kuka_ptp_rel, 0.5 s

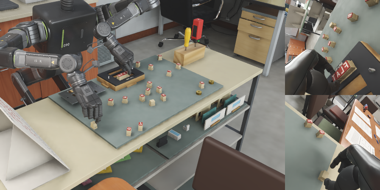R joints 116 51 -98 88 73 -62 42, 664 -287 59, 0 0 -100, 100 0 0, 15, tips 15 26 124, 15 68 125, 7 43 74, -10 40 66, -22 39 59. L joints 132 14 -107 116 75 -95 92, 477 56 69, 0 39 -92, -100 0 0, 5, tips 15 -33 124, 15 -62 125, 7 -45 63, -11 -42 56, -22 -42 51. Torso joints 125. Base. Camera 1498 -897 793, -59 62 -52, 70 71 4

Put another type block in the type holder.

R: PTP_REL {A1 -1.62, A2 0.00, A3 -0.48, A4 0.72, A5 -2.35, A6 0.77, A7 3.11}
R: GRIP(10.0)
R: SET_thumb({thumb_x -0.1, thumb_y 3.2, thumb_z 0.0})
R: SET_index({index_x -0.3, index_y -4.3, index_z 0.0})
L: PTP_REL {A1 -0.18, A2 -0.14, A3 -0.11, A4 -0.08, A5 -0.16, A6 0.05, A7 0.12}
L: GRIP(0.0)
L: SET_thumb({thumb_x -1.1, thumb_y 13.2, thumb_z 3.8})
L: SET_index({index_x -2.1, index_y -12.4, index_z 4.0})
